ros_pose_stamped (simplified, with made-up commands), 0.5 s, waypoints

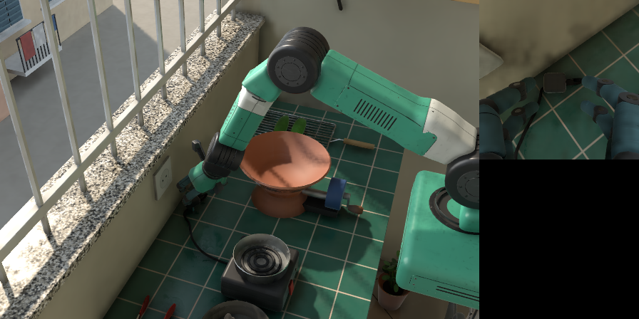R 680 -95 87, 43 -31 -85, -58 -82 0, 57, tips 18 -37 147, 18 37 147, -18 37 147, -18 -37 147. Camera 216 909 1073, 26 -74 -62, -94 -34 2
pose: {position: {x: 0.6804, y: -0.0955, z: 0.0872}, orientation: {x: 0.917, y: -0.289, z: 0.262, w: 0.085}}
gripper: {position: 0.0574}
thumb: {thumb_x: 0.0184, thumb_y: -0.0367, thumb_z: 0.1467}
index: {index_x: 0.0184, index_y: 0.0367, index_z: 0.1469}
middle: {middle_x: -0.0184, middle_y: 0.0367, middle_z: 0.1469}
ring: {ring_x: -0.0184, ring_y: -0.0367, ring_z: 0.1469}

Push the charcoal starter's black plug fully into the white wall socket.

pose: {position: {x: 0.6865, y: -0.0984, z: 0.0759}, orientation: {x: 0.916, y: -0.289, z: 0.263, w: 0.084}}
gripper: {position: 0.0446}
thumb: {thumb_x: 0.0184, thumb_y: -0.0277, thumb_z: 0.1457}
index: {index_x: 0.0184, index_y: 0.0238, index_z: 0.1449}
middle: {middle_x: -0.0184, middle_y: 0.0237, middle_z: 0.1449}
ring: {ring_x: -0.0184, ring_y: -0.0237, ring_z: 0.1449}
